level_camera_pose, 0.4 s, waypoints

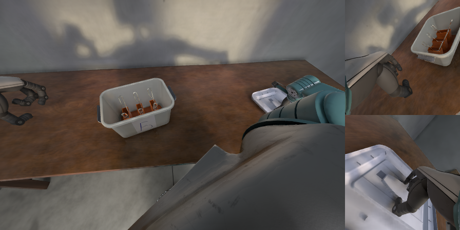R 590 488 389, 0 100 0, 95 0 32, 29, tips 16 16 107, 16 77 108, 6 44 74. L -376 256 197, 0 100 0, -7 0 -100, 19, tips 17 -23 107, 17 -70 108, 6 -44 74. Base. Head -40 54. Camera 491, 0 81 58, 100 0 0
R648622347500600500595500532029t500500500i500500500m500500500 L406564299500600500493500400019t500500500i500500500m500500500 B500500500 E500500

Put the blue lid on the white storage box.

R648623347500600500595500532027t500503500i500497500 Lt499500500m500500501
